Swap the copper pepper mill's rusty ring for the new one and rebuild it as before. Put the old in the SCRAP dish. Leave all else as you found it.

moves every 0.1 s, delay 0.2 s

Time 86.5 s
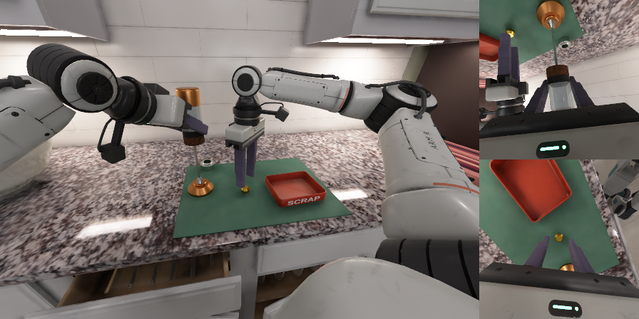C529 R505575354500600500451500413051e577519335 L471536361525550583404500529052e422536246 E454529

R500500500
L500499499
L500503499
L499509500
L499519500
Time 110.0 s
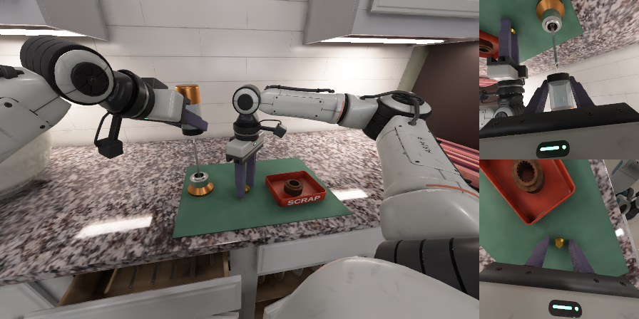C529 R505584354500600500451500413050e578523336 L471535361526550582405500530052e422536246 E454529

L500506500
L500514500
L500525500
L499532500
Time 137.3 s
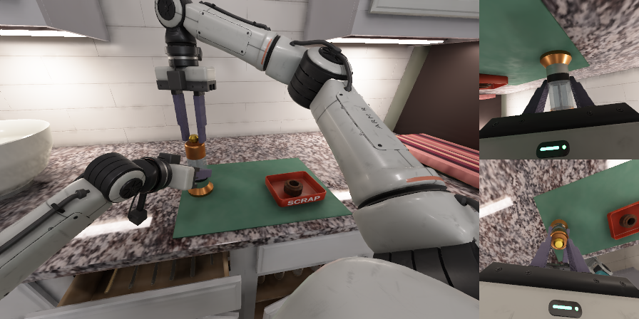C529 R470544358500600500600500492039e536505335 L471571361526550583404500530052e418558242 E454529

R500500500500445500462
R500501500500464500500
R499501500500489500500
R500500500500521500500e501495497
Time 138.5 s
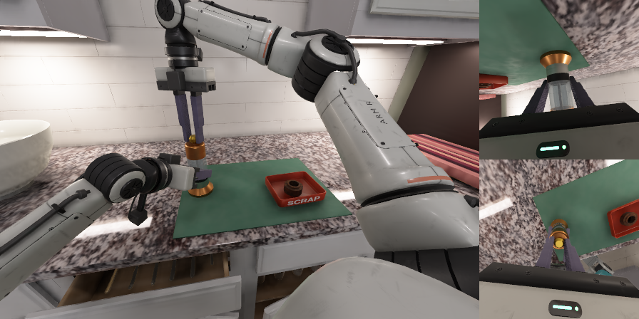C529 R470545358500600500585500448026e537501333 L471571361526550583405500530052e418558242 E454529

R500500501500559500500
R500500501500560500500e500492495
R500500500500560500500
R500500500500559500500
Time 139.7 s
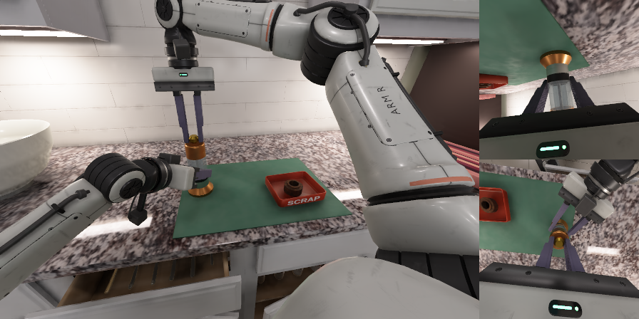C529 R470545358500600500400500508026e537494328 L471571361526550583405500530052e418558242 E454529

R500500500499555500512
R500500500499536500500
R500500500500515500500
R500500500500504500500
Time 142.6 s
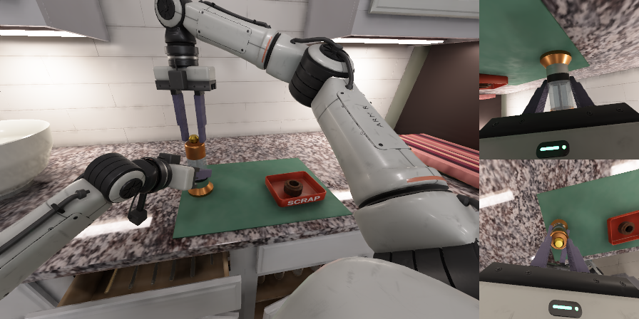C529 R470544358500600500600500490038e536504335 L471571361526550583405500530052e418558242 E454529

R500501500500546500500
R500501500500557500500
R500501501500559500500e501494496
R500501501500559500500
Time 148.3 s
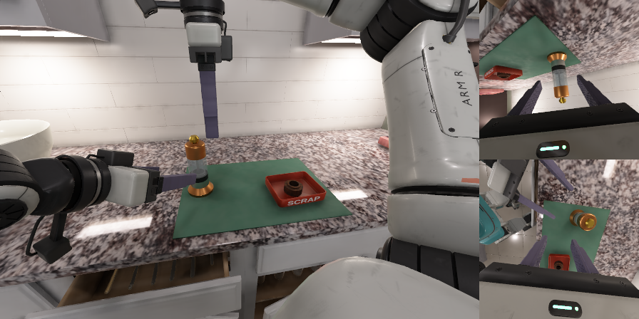C529 R486531339500600500485500599061e556486320 L463557335526550583404500530090e401554227 E454529

hold
hold
hold
hold
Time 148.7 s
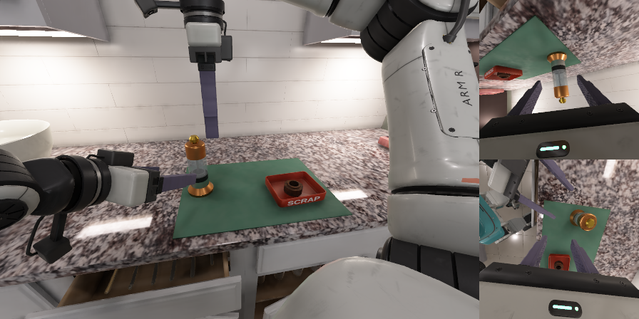C529 R486531339500600500485500599061e556486320 L463557335526550583404500530090e401554227 E454529

hold
hold
hold
hold
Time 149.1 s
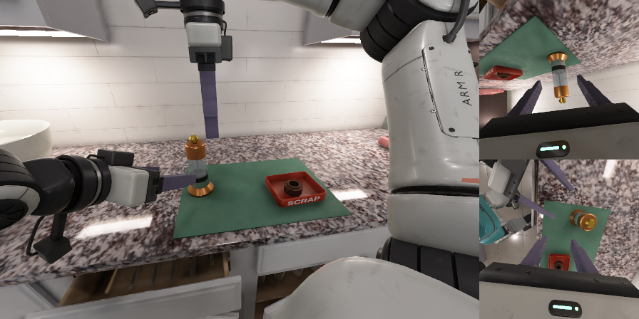C529 R486531339500600500485500599061e556486320 L463557335526550583404500530090e401554227 E454529

done
